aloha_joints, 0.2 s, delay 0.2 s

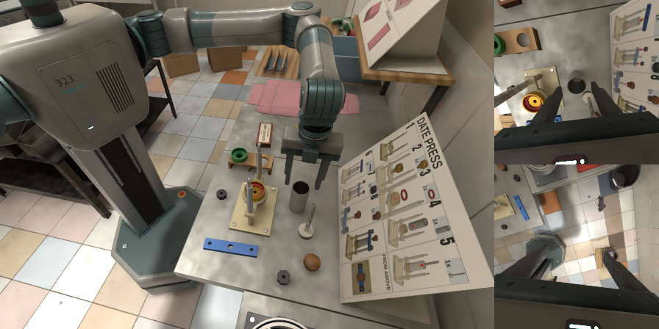R joints -13 132 30 105 -47 90 -149, 468 -392 1242, 0 0 -100, 0 -100 0, 128. L joints 94 36 -94 96 -87 88 -6, 637 191 948, 0 0 -100, 91 41 0, 68. Torso joints 679. Base. Camera 774 -206 1473, -42 51 -75, 80 61 -3
[1.644, 0.630, -1.643, 1.674, -1.517, 1.535, -0.109, 0.53, -0.219, 2.307, 0.527, 1.834, -0.825, 1.568, -2.596, 1.00, 0.679, 0.000, 0.000, 0.000]

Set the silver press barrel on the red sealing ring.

[1.609, 0.627, -1.654, 1.673, -1.548, 1.506, -0.107, 0.53, -0.220, 2.308, 0.527, 1.834, -0.825, 1.568, -2.596, 1.00, 0.679, 0.000, 0.000, 0.000]
